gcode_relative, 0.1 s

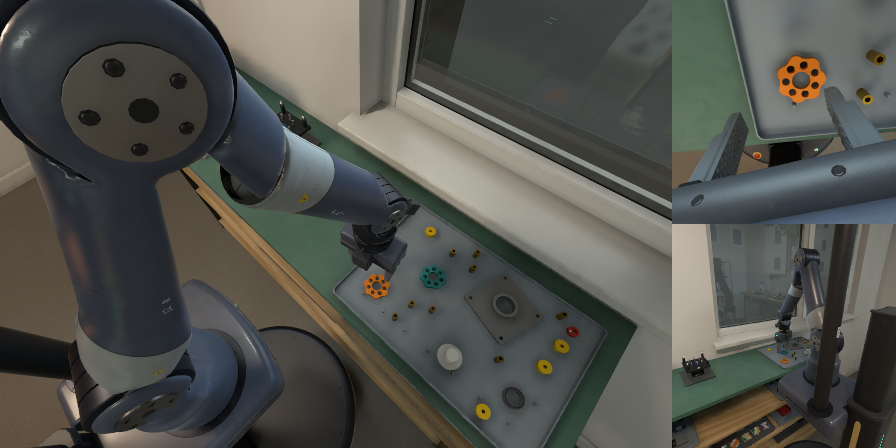R 423 -70 96, 0 1 -100, 17 -99 -1, 70. Base. Camera 219 -229 691, 32 40 -86, 70 -71 -7

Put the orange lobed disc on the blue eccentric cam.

G91 G1 X-0.9 Y-4.1 Z-8.5 A0.0 B0.0 C-0.1 S69.5
